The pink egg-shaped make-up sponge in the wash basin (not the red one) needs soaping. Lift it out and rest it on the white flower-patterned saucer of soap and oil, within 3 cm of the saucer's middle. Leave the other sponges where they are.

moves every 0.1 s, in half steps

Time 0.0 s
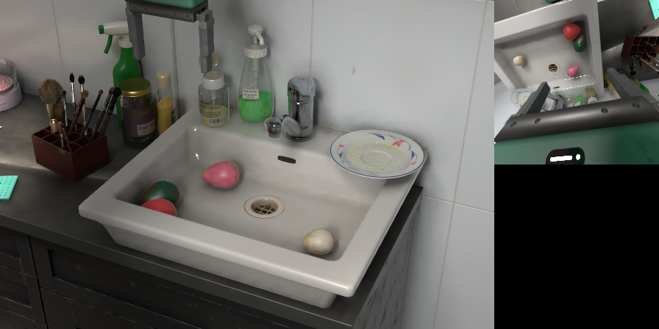C532 R470617521500600499410500543110e448526471

R498498499500500500495
R503510499503500499500
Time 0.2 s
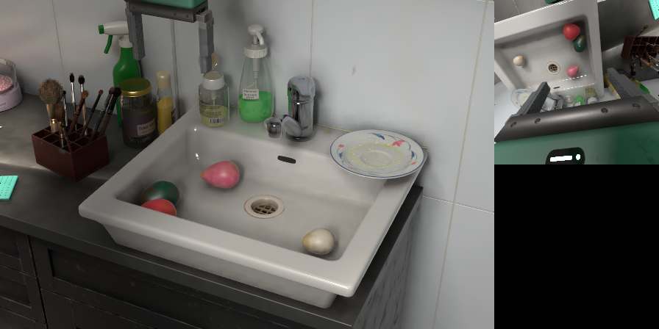C532 R470617521500600499410500543110e448526471

R506530496508502497489
R512556496514502493500
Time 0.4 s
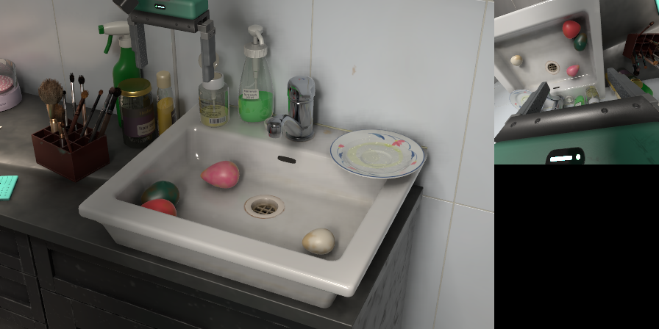C532 R471622521502600503410500544101e449527470

R518576499522502488483
R521582502528504486500
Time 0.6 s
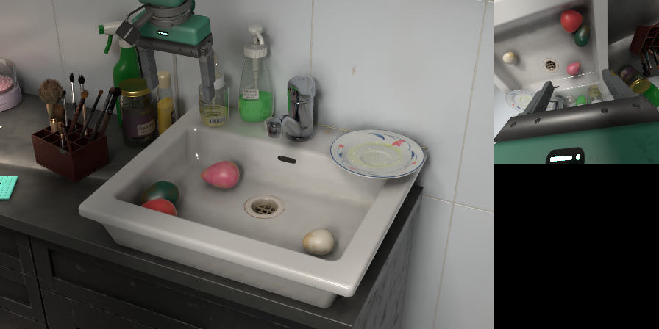C532 R474631521507599512411501545093e451530469

R523580503532506485500
R523578507532506485500
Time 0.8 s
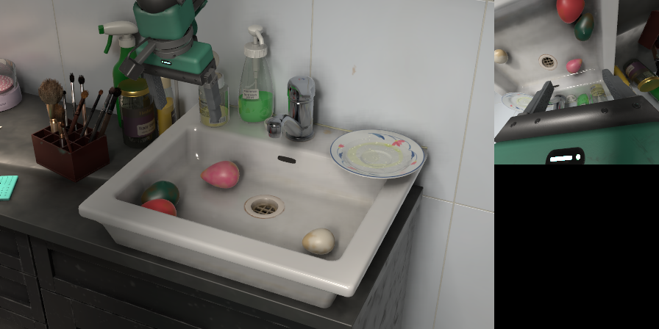C532 R477641522513596523412501547093e452534467

R522578509532504485500
R521578511530504486500
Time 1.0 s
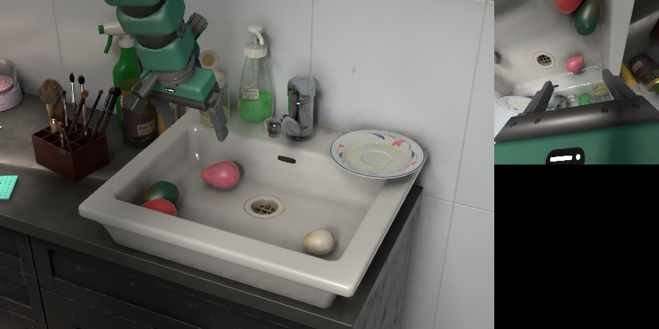C532 R479650524519593533412501548093e453539468

R524578515527504487500
R521564517522502490500
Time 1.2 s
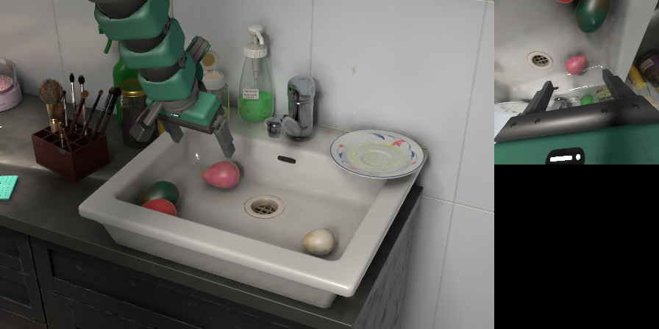C532 R482658526524588540413501550093e452546471

R514548514513500495500
R508526508
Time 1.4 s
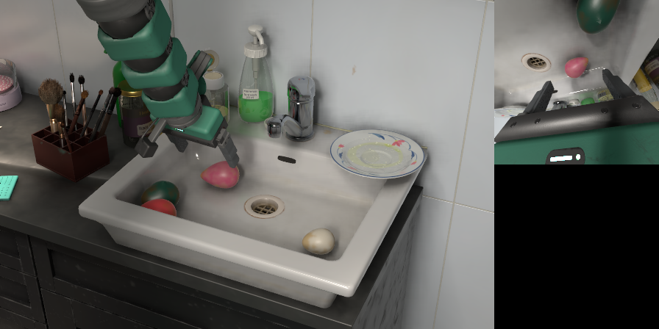C532 R483663528525587543413500550093e452552474

R502508501503500499500
hold
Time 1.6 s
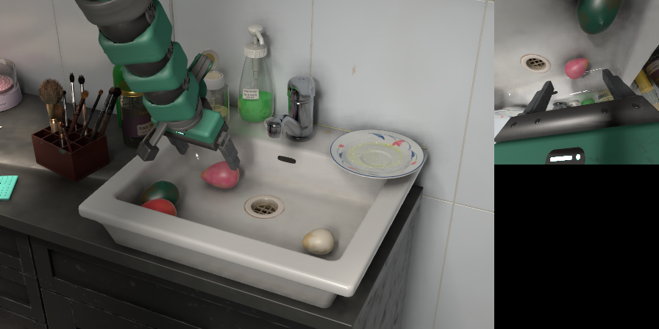C532 R483664527525586544413500550093e452554474

R500498500
hold
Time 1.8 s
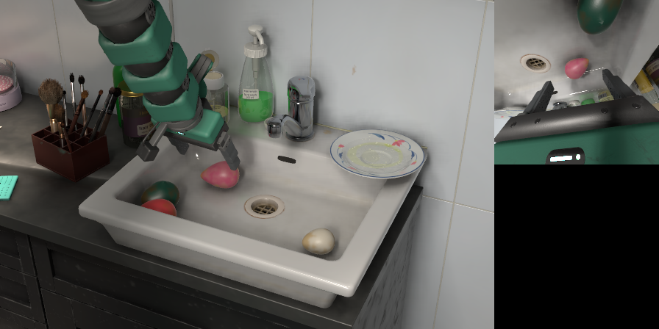C532 R483664528525586544413500550093e452554474

hold
R499496497
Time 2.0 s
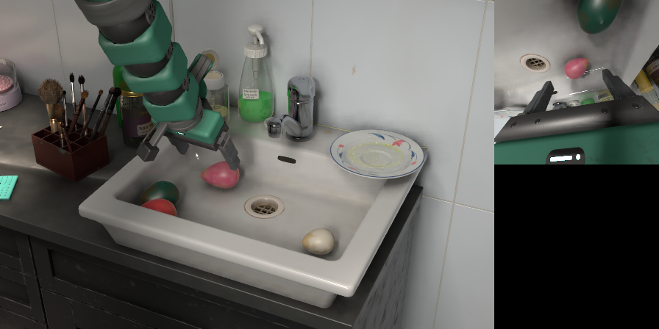C532 R483664528525586544413500550093e452554474

R499494497
hold
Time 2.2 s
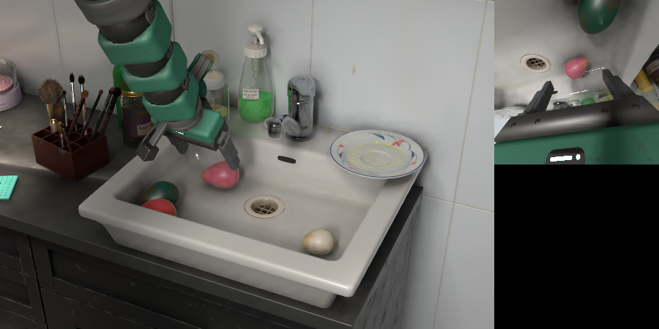C532 R483663527525586544413500550093e452553474

hold
R502500501
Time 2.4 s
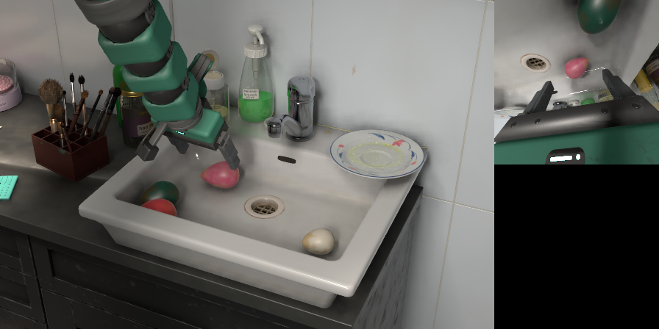C532 R483663527525586544413500550093e452553474

R507514509
R514532519
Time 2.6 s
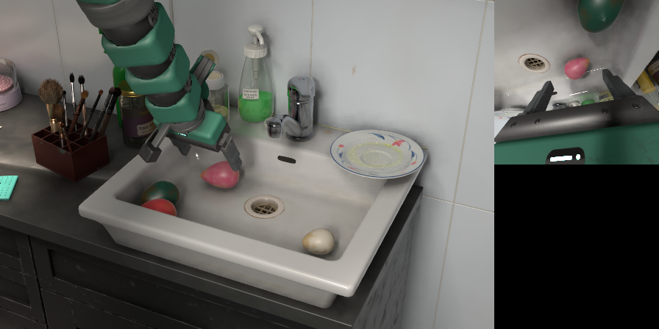C532 R484665529525586544413500550093e453555475

R516544524500502500500
R517546527
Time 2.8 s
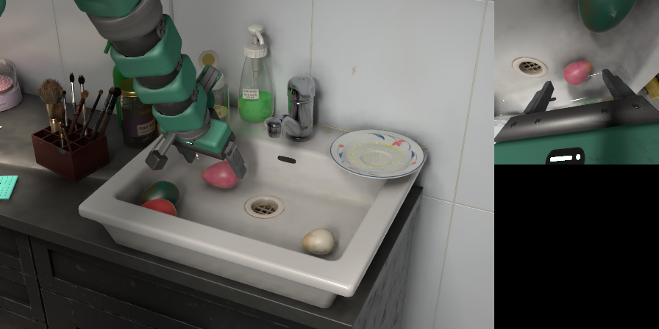C532 R486670531525587543413500550093e455560478

R513538525
R508534516503500499500
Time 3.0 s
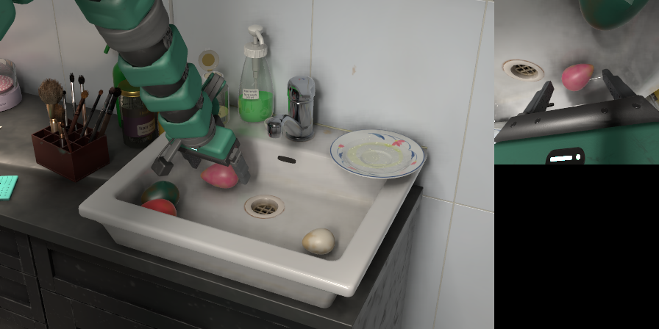C532 R488676535525587543414500550093e456565480

R508522512
R507514509
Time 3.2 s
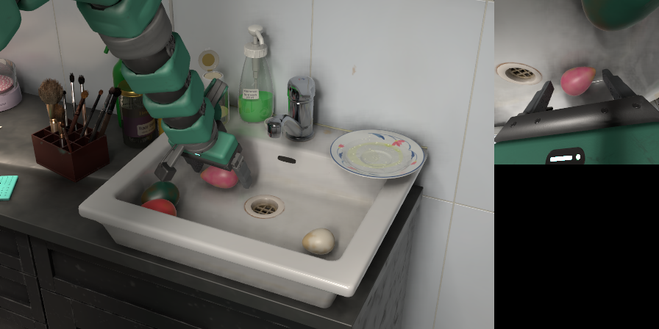C532 R488678536525586544414500550093e457569481

R502506505
hold
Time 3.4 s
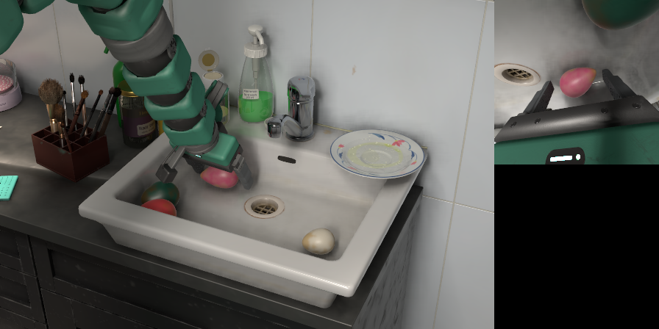C532 R489679537525586544414500550093e457570482

hold
R498498499500500500460
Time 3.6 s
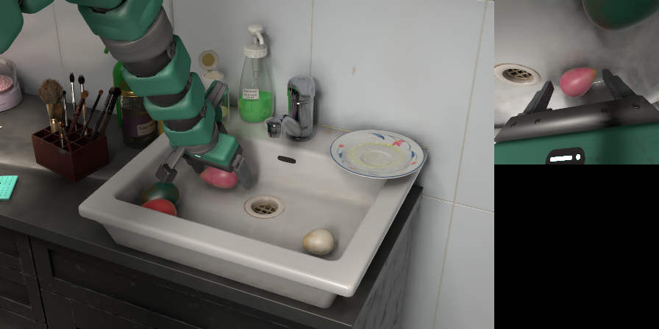C532 R489679536526586544414500550093e457570482

R500498500500500500460
R500498500500500500460
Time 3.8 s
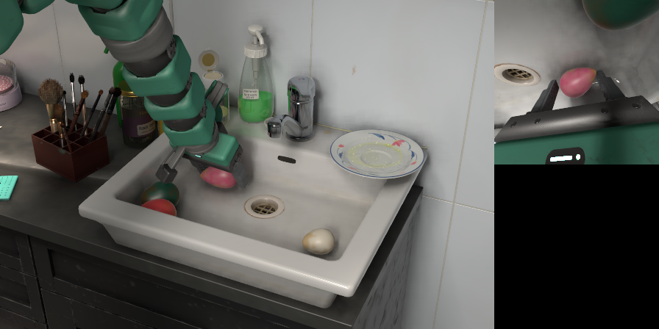C532 R489679536525586544414500550058e457570482

R498498499500500500465
hold
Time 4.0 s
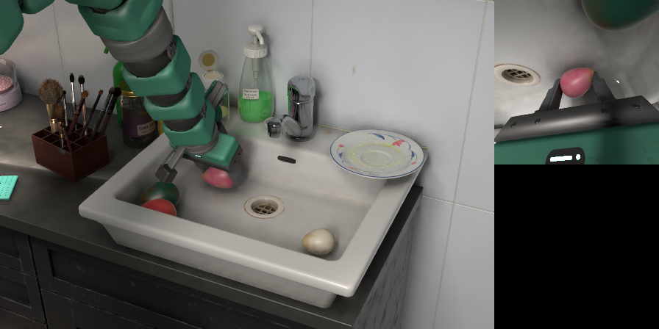C532 R489679537525586544414500550053e457570482

R501496498
hold
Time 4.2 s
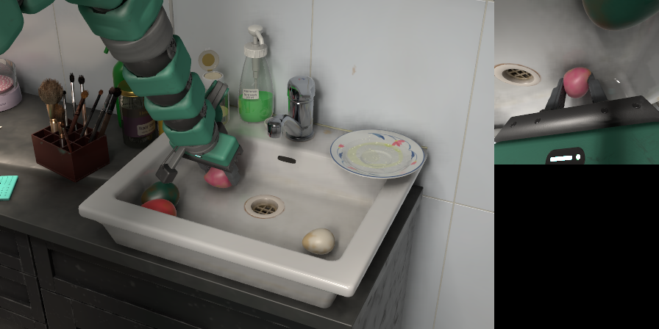C532 R489679536525586544414500550039e457570482

hold
R499494497
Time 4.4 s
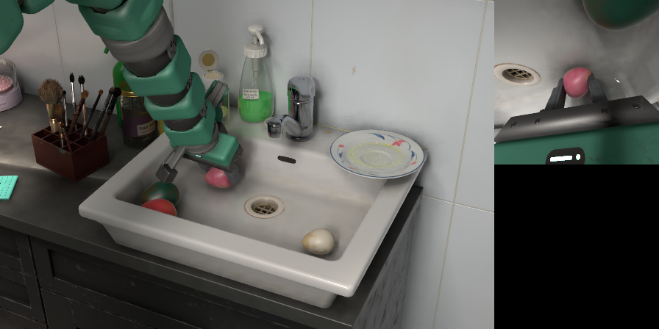C532 R489679536525586544414500550039e457570482

R501480492
R510464482
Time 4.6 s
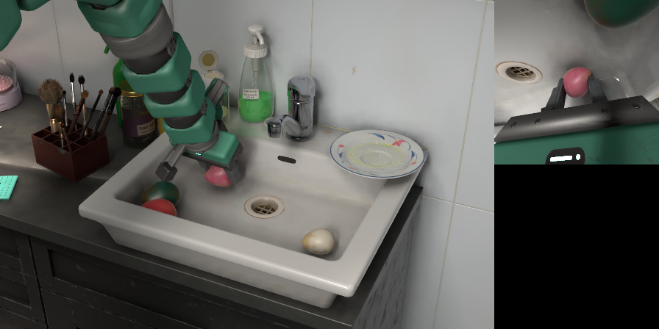C532 R489677535525586544414500550039e457568481

R531454463
R552452444501502498500
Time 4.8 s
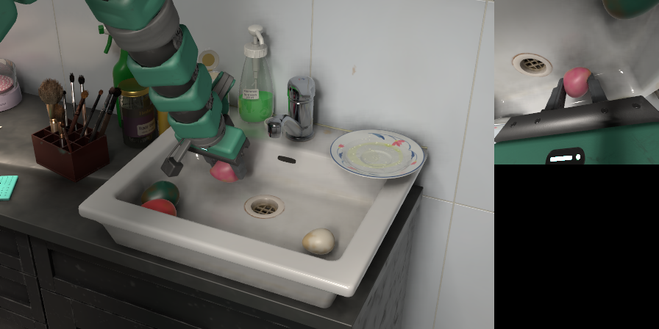C532 R493672531526586545414500551039e460564477

R567458433501506498500
R570466432500508500500
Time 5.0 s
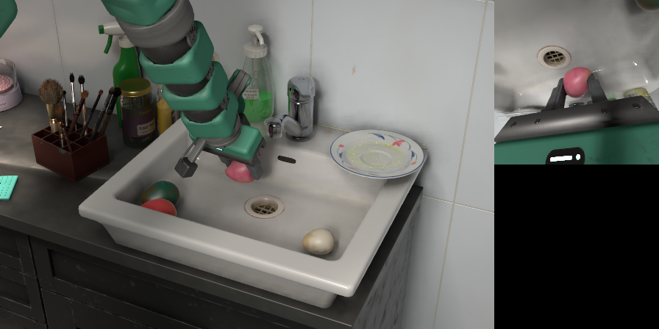C532 R501668523528585544415500553039e465560471

R561470448500508500500
R547474465501506498500
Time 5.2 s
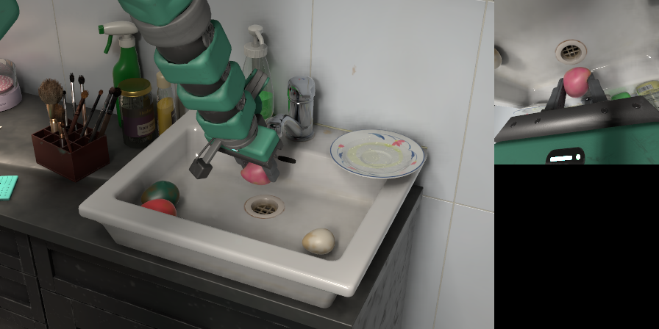C532 R507665518529585544416500555039e471557464

R527484483
R509494493500502500500
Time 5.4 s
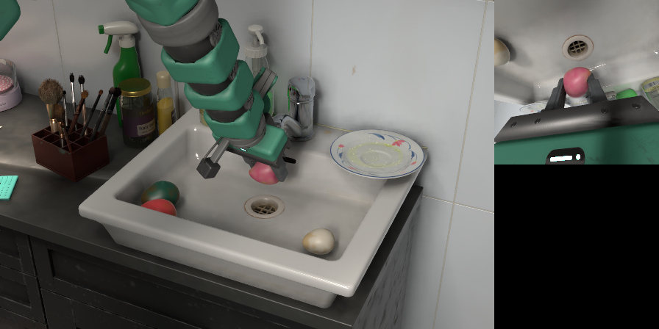C532 R509664516529585544417500555039e473556462

hold
hold
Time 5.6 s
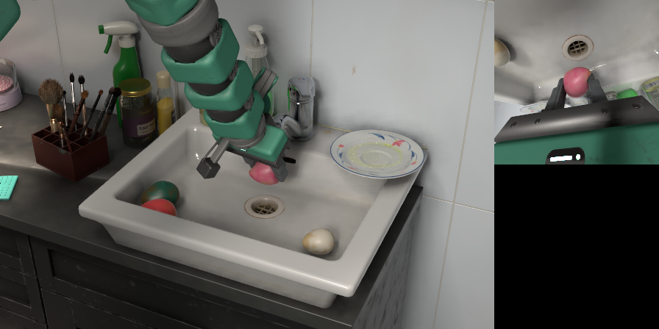C532 R509664516529585544417500556039e473556462

R522484488500502500500
R549470477500506500500
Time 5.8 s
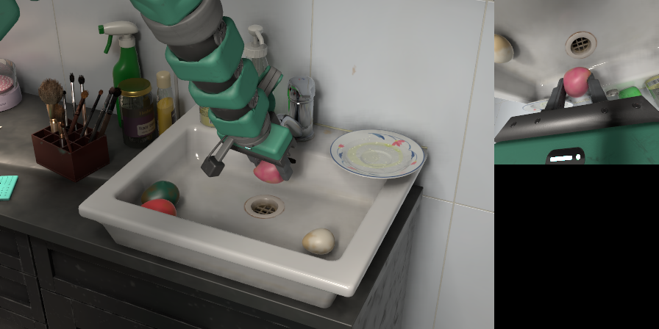C532 R513662515530585543418500557039e474556461

R572458478501510498500
R584452490502512496500
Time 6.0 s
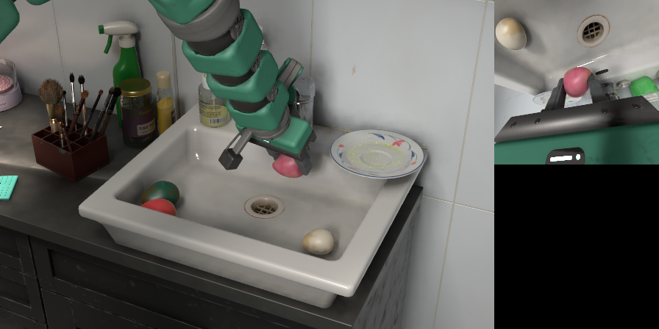C532 R521658513532585542420500560039e478554456

R596454508502512496500
R599462527502512496500
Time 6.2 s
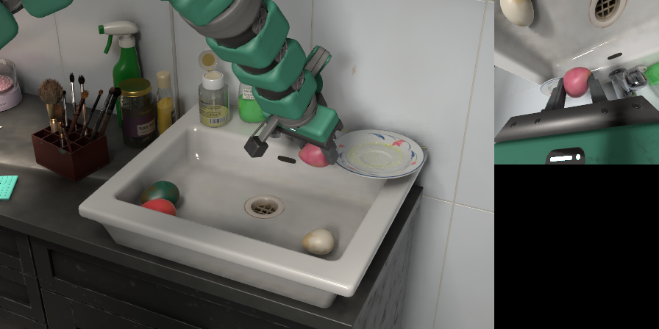C532 R532653514534584542423500563039e483554453

R597480538502512496500e521536539
R590492544502510496500e518542555
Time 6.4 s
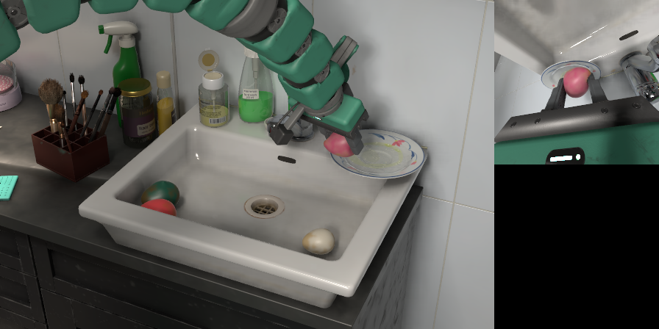C532 R542651519535584541425499566039e485558456

R579512540500506496500
R563520535500504494500
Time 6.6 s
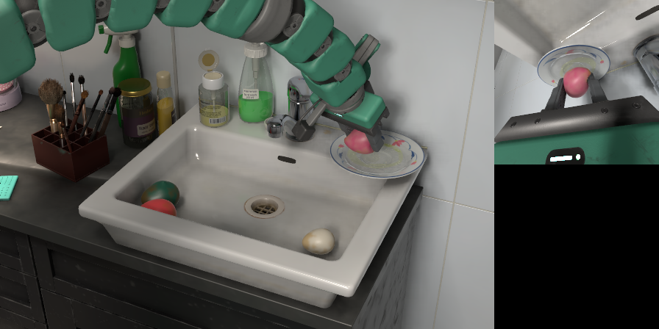C532 R550654523536584540426499567039e487564462

R544528525
R530532517502502496500
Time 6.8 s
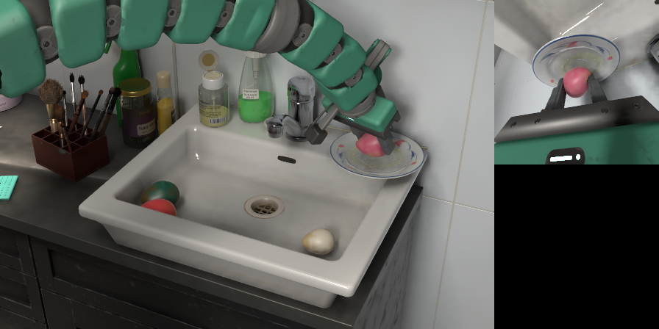C532 R554657526537584540426500568039e489571466

R516526509
R507520503
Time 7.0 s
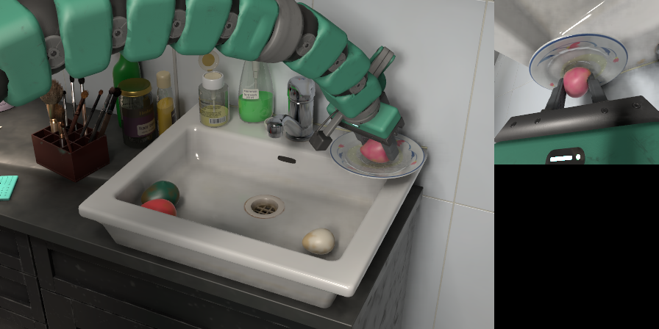C532 R556660527537584540427500568039e490575467

hold
R498500499
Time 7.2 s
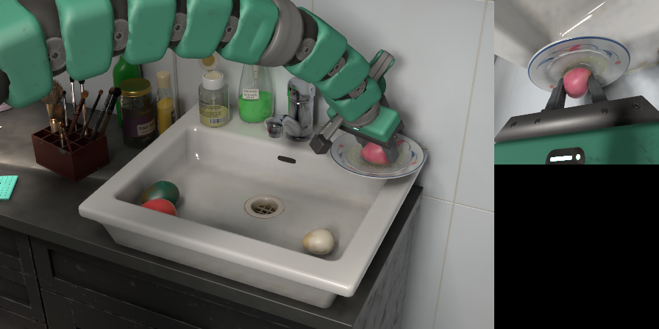C532 R556661527538583540427500568039e490577468

R498498499
hold
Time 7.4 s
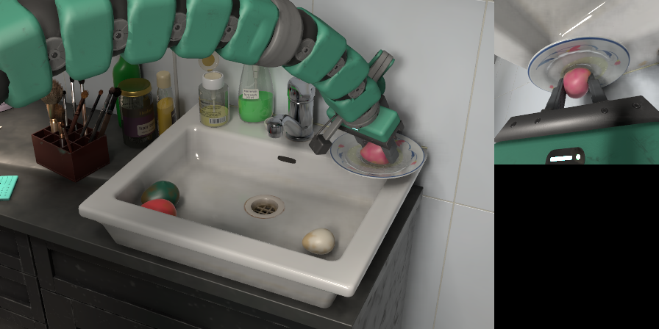C532 R556661527538583540427500568039e490577468

R500498500500500500538
hold
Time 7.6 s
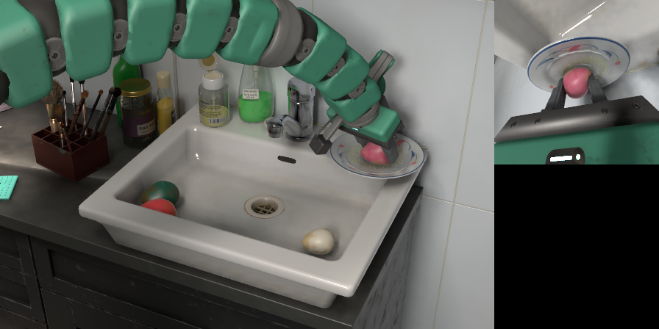C532 R556661527538583540427500568050e490577468

hold
R498496499
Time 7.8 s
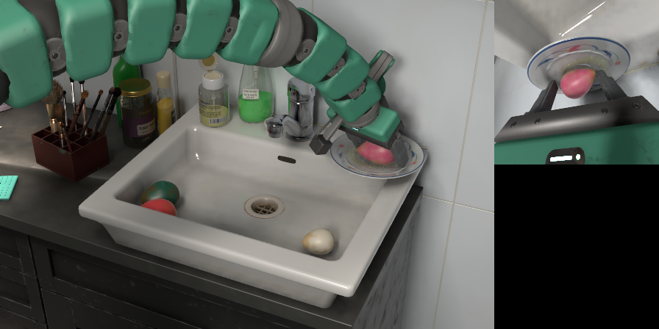C532 R556661527538583540427500568077e490577468

R497494497
R491480490
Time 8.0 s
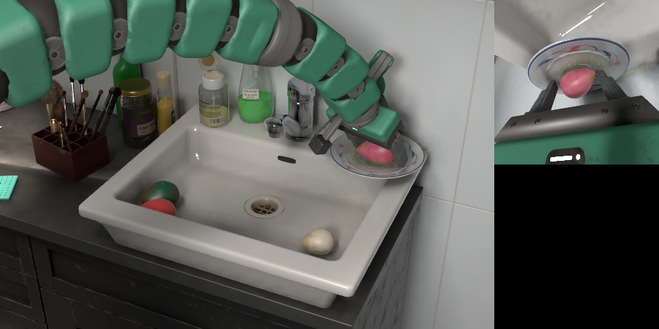C532 R556661527538583540427500568077e490576468

R484462482500500500512
R469442470
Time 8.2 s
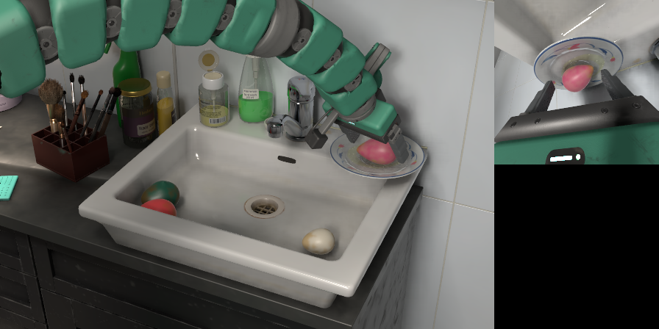C532 R553656524538583540427501568089e489572466

R457432458
R451424451
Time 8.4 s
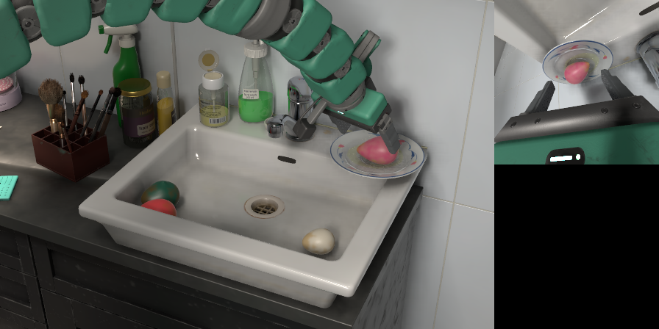C532 R549650521539583541427501568089e487562460

R449432446
R457448454
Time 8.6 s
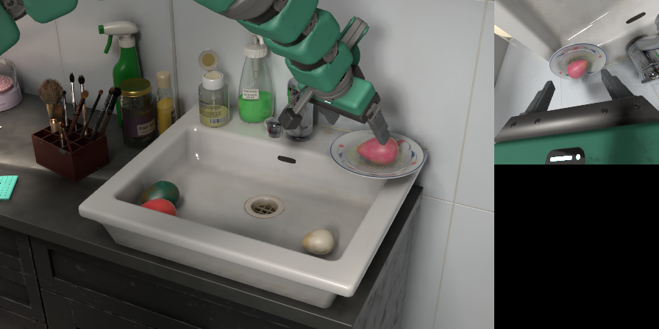C532 R543642513539583540427501568089e485552453

R466464462500498504500
R481482479
